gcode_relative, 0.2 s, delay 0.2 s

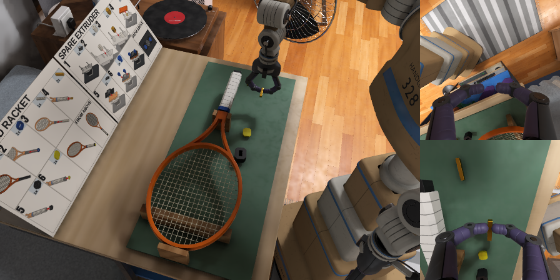R 322 -397 67, 1 3 -100, -87 48 0, 4, tips 0 -11 130, 0 10 130. L 330 247 180, 0 0 -100, 82 57 0, 18, tips 0 18 130, 0 -17 130. Base. Camera 696 386 975, -14 -56 -82, -97 23 0

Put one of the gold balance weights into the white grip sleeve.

T1 G91 G1 X-8.1 Y-46.8 Z-2.5 A0.0 B-0.4 C0.0 S0.0
T2 G91 G1 X-0.3 Y-0.3 Z0.2 A0.0 B0.0 C0.0 S18.0
